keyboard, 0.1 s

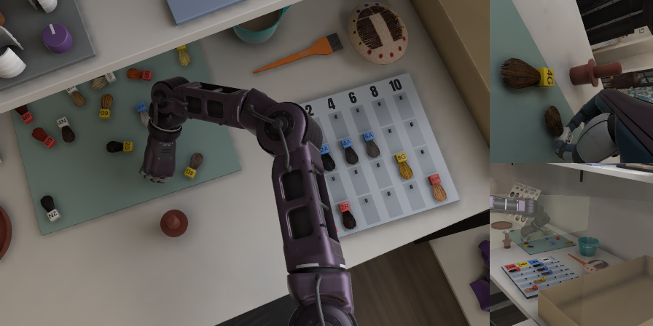R -194 1108 247, -49 86 -9, 18 0 -98, 7, tips 13 25 104, 13 53 105, 5 37 55, -8 34 50, -18 33 45. Base. Camera 1130, 0 97 23, 100 0 0

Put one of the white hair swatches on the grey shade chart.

> r7 x7 middle 0 1 -1 ring 0 0 -1
